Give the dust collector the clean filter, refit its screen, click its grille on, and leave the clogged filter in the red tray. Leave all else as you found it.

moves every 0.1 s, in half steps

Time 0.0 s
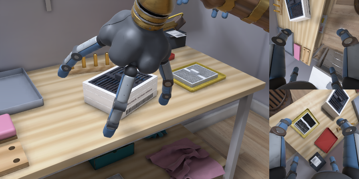C530 R569567537468591476434496575195t500390679i609500679m500609679r391500679e684517509 L494570382467588534594533506196t500610679i610500679m500390679r390500679e617537347

R500498498 L500498498t500499500i499500500m500501500r501500500
R506500493502504500500t500506500i494500500m500494500r506500500 L504498507502496500500t500494500i494500500m500506500r506500500
R510500484504510501500t500512500i489500500m500489500r511500500 L511500521504492501500t500488500i488500500m500512500r512500500
R517498473506518501500t500511500i489500500m500489500r511500500 L521500540508486500500t500489500i488500500m500512500r512500500
R525498465508526502500t500508500i489500500m500489500r511500500 L525498556513480499500t500492500i489500500m500511500r511500500
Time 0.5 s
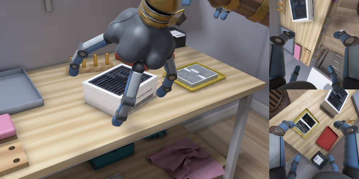C530 R571567533465592482442493581175t500402679i598500679m500598679r402500679e687521502 L497570389464587535593532516175t500597679i597500679m500403679r403500679e621537346

R529502460510530502500t500505500i489500500m500489500r511500500 L529500565516476500500t500495500i489500500m500511500r511500500
R527506457509532504500t500505500i489500500m500489500r511500500 L530502569516476500500t500495500i489500500m500511500r511500500
R522506462507528504500t500506500i489500500m500489500r511500500e502540391 L528502561515480499500t500494500i489500500m500511500r511500500
R515506473505518503500t500507500i489500500m500489500r511500500e495524420 L519502542513486499500t500493500i489500500m500511500r511500500
R511506482504512501500t500508500i489500500m500489500r511500500e490516440 L512502528508492500500t500492500i489500500m500511500r511500500
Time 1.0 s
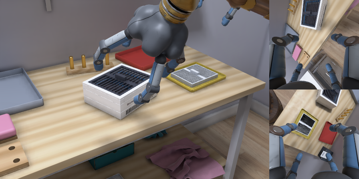C530 R577569525458591498463485592149t500412679i581500679m500581679r419500679e690533473 L503571404458583538589528537148t500588679i580500679m500420679r420500679e628536344

R510508486502510500500t500508500i489500500m500489500r511500500e482514440 L509502523506494499500t500491500i488500500m500512500r512500500
R507504487501510502500t500509500i489500500m500489500r511500500e472514431 L511500523506494499500t500491500i488500500m500512500r512500500
R502496490503510503500t500509500i489500500m500489500r511500500e451512416 L511500521506492499500t500491500i488500500m500512500r512500500
R508498485503510503500t500509500i488500500m500488500r512500500e437506398 L512500519506492499500t500491500i488500500m500512500r512500500
R512510476503512503500t500509500i488500500m500488500r512500500 L514502526509492498500t500491500i488500500m500512500r512500500
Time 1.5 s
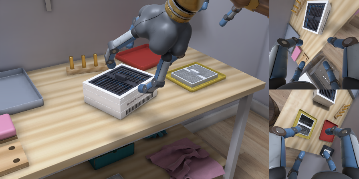C530 R578569522455589503473483595117t500426679i564500679m500564679r436500679e678537449 L506571411456581540586525545116t500573679i562500679m500438679r438500679e631536344

R516516475503516503500t500510500i488500500m500488500r512500500 L516504535511490497500t500489500i488500500m500512500r512500500
R516514477503520503500t500511500i487500500m500487500r513500500 L519504540513488497500t500488500i488500500m500512500r512500500
R516516477505520505500t500512500i487500500m500487500r513500500 L520504544513486497500t500488500i487500500m500513500r513500500
R519522474506524508500t500513500i487500500m500487500r513500500 L524506553516484496500t500487500i487500500m500513500r513500500
R522528470506528510500t500513500i487500500m500487500r513500500 L529510565518480494500t500487500i488500500m500512500r512500500
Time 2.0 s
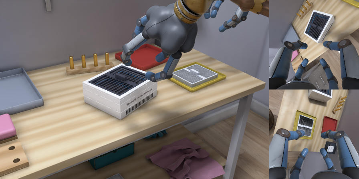C530 R582575516450585515493479597080t500445679i545500679m500545679r455500679e665531417 L511573424454577544580514559078t500554679i543500679m500457679r457500679e633535344

R522532468505530514500t500513499i488500499m500488499r512500499 L532514570520480493500t500487500i494500500m500506500r506500500
R522536468504532516500t500513499i493500499m500493499r507500499 L532518572523480491500t500487500i496500500m500504500r504500500
R519538472504530516500t500513500i496500500m500496500r504500500 L529518567521480491500t500497499i494500498m500506498r506500498
R516536477504526516500t500501500i496500499m500496499r504500499 L527518558518484492500t500490496i481500493m500519493r519500493
R515530483503522513500t500509496i482500493m500482493r518500493e482464446 L521516547516488494500t500496500i499500500m500501500r501500500
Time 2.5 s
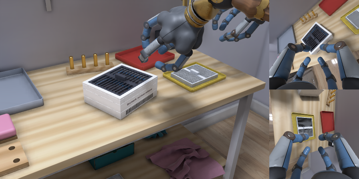C530 R587584510444577532522477595054t500460679i534500678m500534678r466500678e661520392 L518578443452572549568495573047t500538677i528500676m500472676r472500676e635535345

R512522486501516511500t500504500i499500500m500499500r501500500e475466459 L518514535512490495500t500491498i492500497m500508497r508500497
R508512492502510507500t500509497i492500496m500492496r508500496e483480477 L512508519507494498500t500501502i510500503m500491503r491500503
R505504497t500496502i509500503m500509503r491500503 Li507500502m500493502r493500502
Rt500499501 L504498501
Rt500498502i508500503
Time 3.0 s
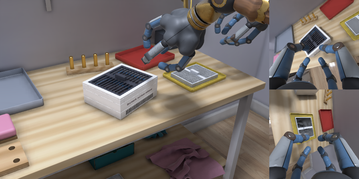C530 R588586508443574536529477593049t500464678i533500678m500533678r467500678e658515385 L519580447451571550565491576054t500537679i536500678m500464678r464500678e635535346

hold
Rm500501501r499500501
hold
R504498499 L502496499
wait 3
B502501500
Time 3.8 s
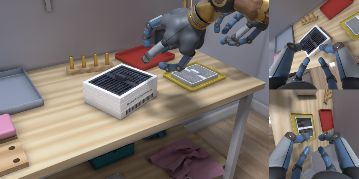C530 R588586508443574536529477593050t500465679i535500678m500535679r465500679e658515385 L520579446451571550565491576055t500538679i537500679m500463679r463500679e635535346

B510503500
B523507500
B535512500
R491504504499500498500 B542515500
L491506502 B545515500
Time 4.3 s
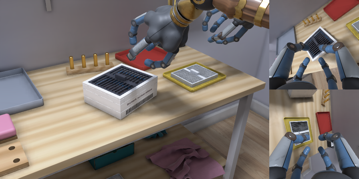C530 R575586513443574536529477593050t500465679i535500678m500535679r465500679e644515390 L506579451451571550565491576055t500538679i537500679m500463679r463500679e621535351

B542514500
B535511500
B524508500
B511504500
hold
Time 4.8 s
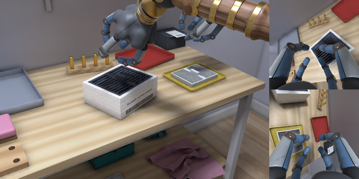C530 R557586519444575536529477593050t500465679i535500678m500535679r465500679e628515395 L489580457451571550565491576055t500538679i537500679m500463679r463500679e606535356

hold
hold
hold
hold
hold
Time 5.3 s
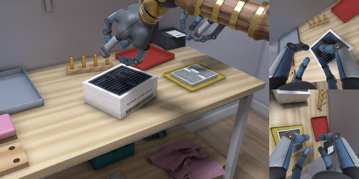C530 R558586519444575536529477593050t500465679i535500678m500535679r465500679e628515396 L489580457451571550565491576055t500538679i537500679m500463679r463500679e605535356

R504498499
hold
hold
L504498509497500495500
L503500519490500489500
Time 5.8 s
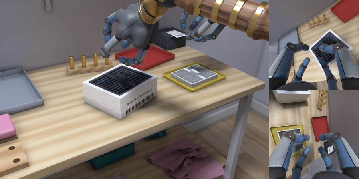C530 R558586519444575536529477593050t500465679i535500678m500535679r465500679e628515396 L490579457452572550565491576055t500538679i537500679m500463679r463500679e604535357

L503504530485502484500
L507510537483502477500
L508518535478502474500
L507526531475502475500
L506532524475500475500
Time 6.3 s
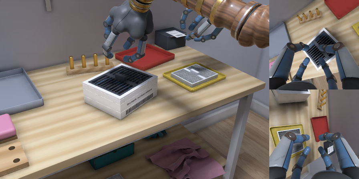C530 R558586519444575536529477593050t500465679i535500678m500535679r465500679e628515396 L491585466468588536564492576055t500538679i537500679m500463679r463500679e584537365

L503536519473500475500
L502538515473500475500
L501540513473500477500
L502540509475502477500
L501540506477502478500
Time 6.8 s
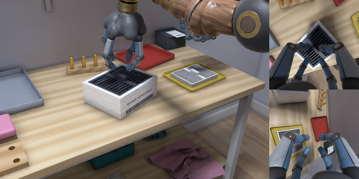C530 R558586519444575536529477593050t500465679i535500678m500535679r465500679e628515396 L492597469490599512563497578055t500538679i537500679m500463679r463500679e561533376

L501536504480500483500
L501532502485500486500
L502532500492500492500
L502530500
L504518499
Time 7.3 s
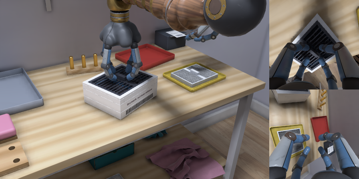C530 R558586519444575536529477593050t500465679i535500678m500535679r465500679e628515396 L492607469500600499562500578055t500538679i537500679m500463679r463500679e551529384

hold
hold
hold
Lt500497500i498500500m500502500r502500500
Lt500495500i496500500m500504500r504500500
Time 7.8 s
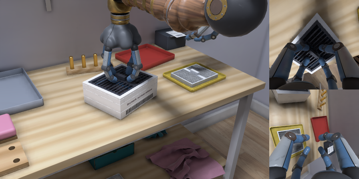C530 R558586519444575536529477593050t500465679i535500678m500535679r465500679e628515396 L493608469500600500562500578053t500536679i536500679m500464679r464500679e551529383

Lt500495500i496500500m500504500r504500500
Lt500495500i495500500m500504500r504500500
Lt500495500i495500500m500504500r504500500
Lt500495500i495500500m500504500r504500500
Lt500495500i501500500m500505500r505500500
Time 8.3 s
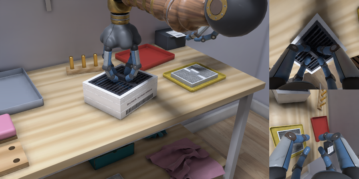C530 R558586519444575536529477593050t500465679i535500678m500535679r465500679e628515396 L492607469500600500562500578038t500528679i531500679m500470679r470500679e551529383

Lt500495500m500505500r505500500
Lt500495500m500505500r499500500
Lt500494500m500505500r499500500
L500498500t500494500m500505500
Lt500494500i499500500m500505500
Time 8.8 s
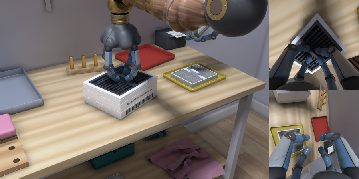C530 R558586519444575536529477593050t500465679i535500678m500535679r465500679e628515396 L492607469500600500563500578022t500519679i533500679m500477679r470500679e551529383

Lt500494500m500505500
Lt500494500m500505500
Lt500494500m500505500
Lt500499500m500506500
Lt500500499m500506500
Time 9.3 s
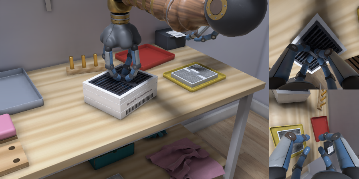C530 R558586519444575536529477593050t500465679i535500678m500535679r465500679e628515396 L492607469500600500563500578011t500514680i533500679m500483680r470500679e551529383

Lt500493496i493500497m500507496r507500497
Lt500484492i482500492m500516489r518500492
Lt500478487i473500486m500525482r527500485
Lt500478486i472500485m500528480r528500484
Li473501485
Lr527501485
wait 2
L500478498500498500500
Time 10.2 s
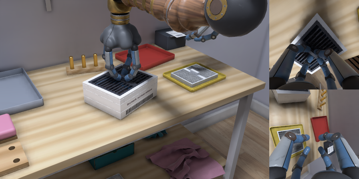C530 R558586519444575536529477593050t500465679i535500678m500535679r465500679e628515396 L493608470500600500563500578008t500512679i530499678m500485678r473499678e551529383

L499456496500494500500
L493442486500484500500
L483438475500474500500
L468442463500466500500
L458452453498464500500
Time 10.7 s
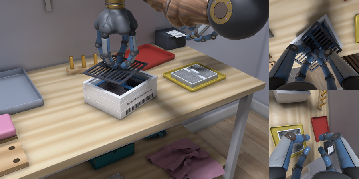C530 R558586519444575536529477593050t500465679i535500678m500535679r465500679e628515396 L488593464500600501547499588008t500512679i530499678m500485678r473499678e552530381

L452464443498464500500
L449474440498464500500
L449484438498464500500
L449490438500464502500t500480487i473502486r527502485
L449500438500462502500e485498484
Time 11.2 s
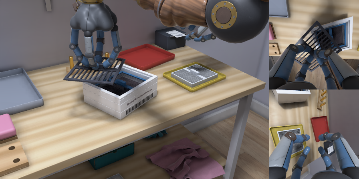C530 R558586519444575536529477593050t500465679i535500678m500535679r465500679e628515396 L474587447500600501513499599008t500512679i530499678m500485678r473499678e551530378

L449510438498464500500
L449522440498464500500
L454530445500464502500
L459540449500464502500
L462550454500464502500
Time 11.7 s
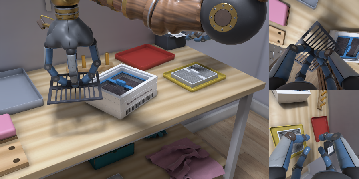C530 R558586519444575536529477593050t500465679i535500678m500535679r465500679e628515396 L460595431501600500478500597008t500512679i530499678m500485678r473499678e547530374

L470560462500464502500
L477568470500464502500
L486572480500464502500
L492572490500468502500
L499570496500480502500
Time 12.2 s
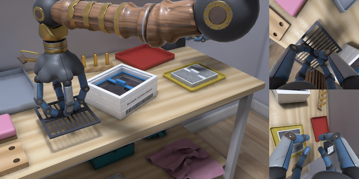C530 R558586519444575536529477593050t500465679i535500678m500535679r465500679e628515396 L454615424501600500446501584008t500512679i530499678m500485678r473499678e544528375

L502562500
L504548501
L504532501
L504514501i473503486r527503485
hold
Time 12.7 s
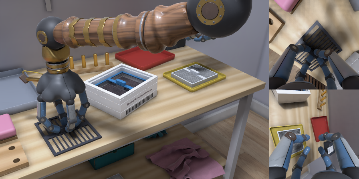C530 R558586519444575536529477593050t500465679i535500678m500535679r465500679e628515396 L453627423501600500444501583007t500512679i530499678m500485678r473499678e542527376

hold
Lt500484491i480502490m500522486r521502489
L502496500t500495497i493501497m500508496r507501497
Lt500501500i501500500m500499500r499500500
Lt500501500i501500500m500499500r499500500
L504496501t500501500i501500500m500498500r499500500
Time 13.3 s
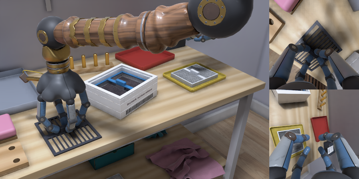C530 R558586519444575536529477593050t500465679i535500678m500535679r465500679e628515396 L453626423500600500444500583012t500514680i532499679m500482679r470500679e542528376

L504492501t500502499i502500499m500498499r498500499
L502478500t500507499i505500499m500493499r495500499
L502462500501502502500t500518499i511500500m500487500r489500500
L504454501502510507500t500521500i516500501m500483501r484500501
L508452502503520511500i511500501r489500501
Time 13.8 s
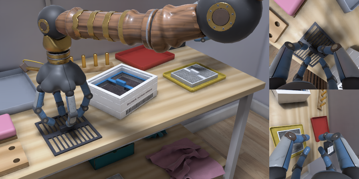C530 R558586519444575536529477593050t500465679i535500678m500535679r465500679e628515396 L453618424497600502448497586046t500534679i545499678m500468679r458500679e546529375

L509450504505526514500i505500500m500492500r495500500
L511448505506528516500i499501500r501500500
L512448509506530518500i497501500r503500500
L514450512504530517500i496500500r504500500
L517452515504530517500i496500500r505500500
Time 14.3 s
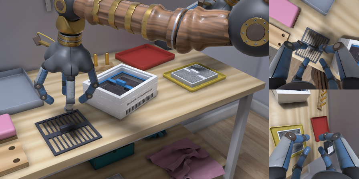C530 R558586519444575536529477593050t500465679i535500678m500535679r465500679e628515396 L456604426482598509475486596055t500537679i544500679m500463679r458500679e559534370

L520454519503528519500i495500500r505500500
L523456522503528519500i495500500
L525458525503530519500i495500500
L528464528503530519500
L531468532503528519500
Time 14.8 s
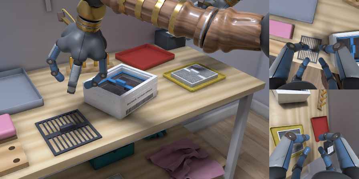C530 R558586519444575536529477593050t500465679i535500678m500535679r465500679e628515396 L462593433469593519505481598055t500537679i538500679m500463679r462500679e572536366

L533472533503528521500
L535476535503528521500
L536480536503526521500
L538484538503526521500
L538488538503528521500
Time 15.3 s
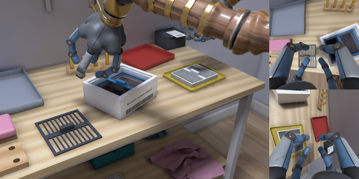C530 R558586519444575536529477593050t500465679i535500678m500535679r465500679e628515396 L471587444458585531534483592055t500537679i537500679m500463679r463500679e584537363

L538490538503528521500
L538492538505526522500e544498490
L538496538505526522500
L533498533503524519500
L532498530504520517500
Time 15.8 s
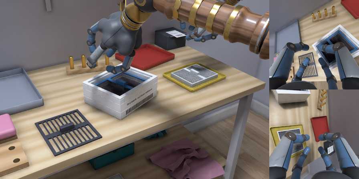C530 R558586519444575536529477593050t500465679i535500678m500535679r465500679e628515396 L479586455451575544558490581055t500537679i537500679m500463679r463500679e595536359

L525498525504516516500
L520500517503512511500
L512498509501506506500
hold
hold
hold
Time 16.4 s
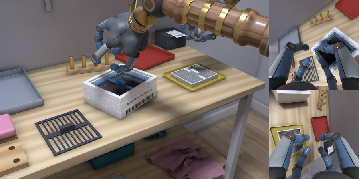C530 R558586519444575536529477593050t500465679i535500678m500535679r465500679e628515396 L483586458450571549564493576055t500537679i537500679m500463679r463500679e599536358

L506500508497500495500t500499500m500501500r501500500
L513500515493502488500t500494498i492500497m500508497r508500497
L517500523488502483500t500498500i499500500m500502500r502500500
L522504528483502477500t500496499i494500498m500506498r506500498
L523514530480502474500t500490496i486500494m500514494r514500494
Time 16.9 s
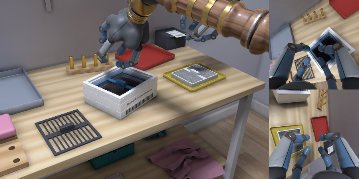C530 R558586519444575536529477593050t500465679i535500678m500535679r465500679e628515396 L487588463462583541564492576045t500533678i532500677m500469677r468500677e591537361

L521522530476500473500t500499500i499500500m500501500r501500500
L518528525474500473500t500504502i505500503m500494503r494500503
L514534520473502475500
L511538515473502475500
L509540513473500475500i502500501
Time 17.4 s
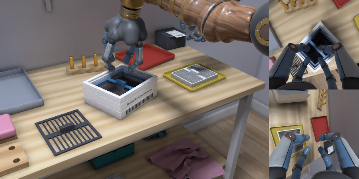C530 R558586519444575536529477593050t500465679i535500678m500535679r465500679e628515396 L491598469483597519563495578049t500534679i534500679m500466679r466500679e570535372

L506540510475500477500
L502538507477500478500
L501536504480500483500
L501534502484500488500
L502532500492500492500
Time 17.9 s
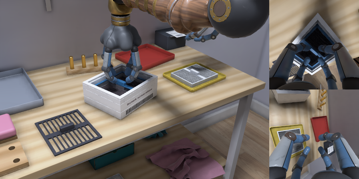C530 R558586519444575536529477593050t500465679i535500678m500535679r465500679e628515396 L492609469499600500562500578049t500534679i535500679m500466679r465500679e553530383

L502528499
L502516499
hold
L502500500
L502500500
Lt500497500i497500500m500502500r502500500
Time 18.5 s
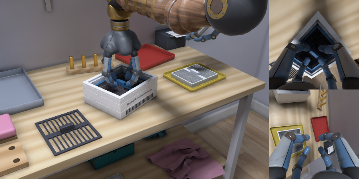C530 R558586519444575536529477593050t500465679i535500678m500535679r465500679e628515396 L492613470500600500562500578049t500534679i534500679m500466679r465500679e551529385

Lt500495500i495500500m500504500r505500500
Lt500495500m500505500
Lt500495500i495500500m500505500r505500500
Lt500495500i495500500m500505500r505500500
Lt500495500i495500500m500505500r505500500
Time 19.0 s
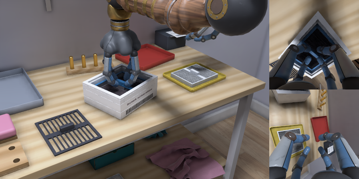C530 R558586519444575536529477593050t500465679i535500678m500535679r465500679e628515396 L492613470500600500562500578034t500526679i528500679m500472679r471500679e552529384

Lt500495500i500500499m500505500r500501500
L502500499t500495500i500500499m500505500
Lt500495500m500505500
Lt500495500m500505500
Lt500495500m500505500
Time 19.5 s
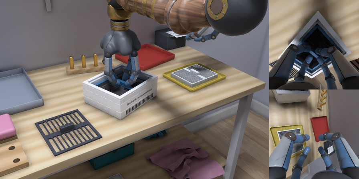C530 R558586519444575536529477593050t500465679i535500678m500535679r465500679e628515396 L492613469500600500562500578019t500518679i529500679m500480679r471500679e552529384

Lt500495500m500505500
Lt500495500m500505500
Lt500495500m500505500
Lt500495500m500505500
Lt500496498i495500498m500505497r505500498
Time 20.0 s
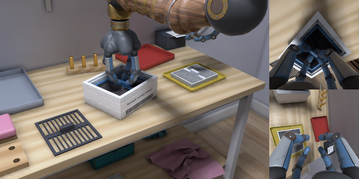C530 R558586519444575536529477593050t500465679i535500678m500535679r465500679e628515396 L492612470500600500562500578009t500513680i529500679m500485680r471500679e552529384

Lt500489493i484500493m500516490r516500493
Lt500482488i474500486m500526482r526500486
Lt500481487i472500484m500529480r528500484
hold
Lm500528481
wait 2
R492500492499502506500 L502480500
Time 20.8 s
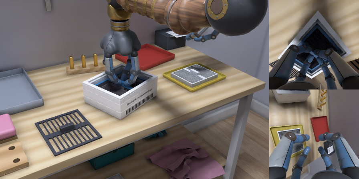C530 R558586519444575536529477593050t500465679i535500678m500535679r465500679e628515396 L492613469500600500562500578006t500511678i527500678m500486678r473500678e552529384

R478500482497502512500 L500458498
R463500468494504517500e487486486 L499438489505500505500
R448500458490506522500e474478481 L493426480512500511500
R436500449485506521500e466476486 L480432458518500517500
R429500445478506515500e459476490 L468446437521500522500
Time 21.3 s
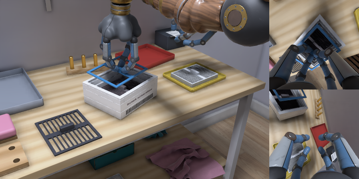C530 R545586510434568532536490593050t500465679i535500678m500535679r465500679e624511392 L489597465492599509563498578006t500511678i527500678m500486678r473500678e560533377

R426500442474506512500e452474492 L463462425520500526500
R425502444475506510500e451472492 L460472420519500530500
R425504444475506510500e450468494 L460482420517498531500
R427504445475508508500 L460486420515498531500
R429504447476508506500 L460490420515498532500
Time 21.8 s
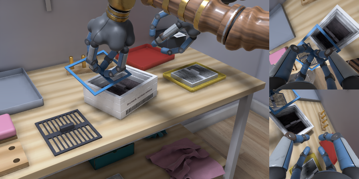C530 R524587493429568520542517589050t500465679i535500678m500535679r465500679e610502389 L478589444468591527563500578006t500511678i527500678m500486678r473500678e584537363

R429506447478508507500e463478501 L460496420512496536500
R434508451480506505500e481490503 L460500420508496535500
R445508457483506504500e498504508 L460500420506496534500
R459506467484504504500e496502507 L459506418501496531500
R469504474489504503500e486494505 L457512417496494524500m501528480r526499485
